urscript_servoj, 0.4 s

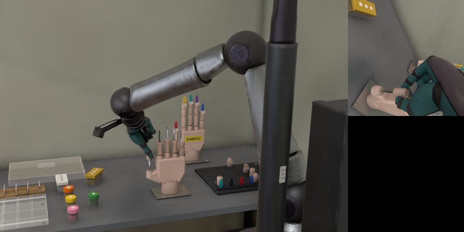R joints -31 23 9 93 -55 68 60, 517 174 140, -7 -50 -86, 99 -12 0, 6, tips 17 32 124, 16 60 125, 6 45 63, -10 43 56, -22 41 51. Torso joints 538. Camera -708 657 616, 88 -40 -27, -42 -91 1
servoj([-0.5362, 0.3978, 0.1653, 1.6178, -0.9580, 1.1803, 1.0402])
rq_move(240)
set_thumb([0.017, 0.032, 0.124])
set_index([0.016, 0.060, 0.125])
set_middle([0.006, 0.045, 0.063])
set_ring([-0.010, 0.043, 0.056])
set_little([-0.022, 0.041, 0.051])
set_torso([0.538])

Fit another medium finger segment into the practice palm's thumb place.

servoj([-0.5452, 0.4345, 0.1540, 1.6557, -0.9871, 1.1353, 1.1056])
rq_move(255)
set_thumb([0.016, 0.038, 0.122])
set_index([0.017, 0.053, 0.123])
set_ring([-0.010, 0.044, 0.055])
set_little([-0.021, 0.041, 0.051])
